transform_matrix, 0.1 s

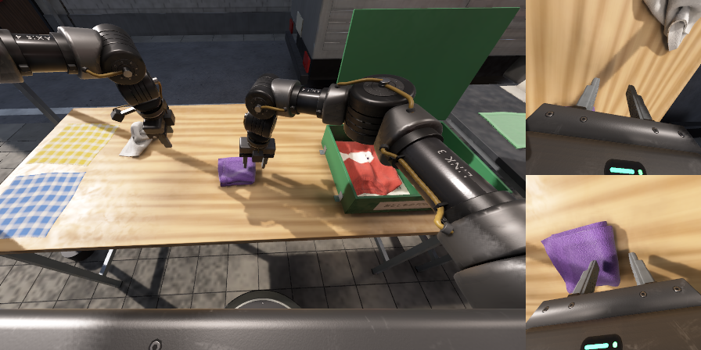R 587 31 844, 12 13 -98, 7 -99 -12, 55. L 624 314 941, 25 9 -96, 96 11 26, 48. Base. Head 0 52. Camera 125 0 1375, 61 0 -79, 0 -100 0
right matrix: 0.990 0.074 0.118 0.587 0.059 -0.990 0.127 0.031 0.127 -0.119 -0.985 0.844; gripper: 0.055
left matrix: -0.131 0.959 0.251 0.624 0.990 0.111 0.092 0.314 0.060 0.260 -0.964 0.941; gripper: 0.048
base: 0.000 0.000 0.000
head: 0.000 0.908

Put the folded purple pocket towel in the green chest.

right matrix: 0.990 0.074 0.119 0.587 0.059 -0.990 0.127 0.032 0.127 -0.119 -0.985 0.840
